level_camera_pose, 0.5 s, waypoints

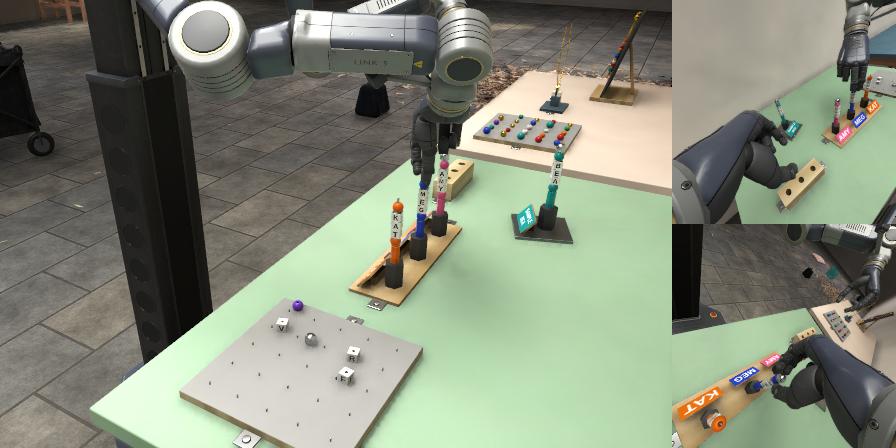R 137 338 817, 0 100 0, -1 0 100, 21, tips 15 29 125, 23 64 125, 7 65 126, -10 40 66, -21 39 60. L 241 282 1130, -21 91 -36, -63 15 76, 18, tips 15 -23 124, 15 -71 126, 6 -43 74, -10 -40 66, -21 -39 59. Base. Camera 487, 0 47 88, 100 0 0
R534585454500600500499500600021t500500500i500500500m500500500r500500500l500500500 L560571532479591464437515576018t500500500i500500500m500500500r500500500l500500500 B500500500

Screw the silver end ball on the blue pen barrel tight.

R534585454500600500503500600004t500509500i500491500m500490500r500500499 L560571533479591465437515576019i500501499
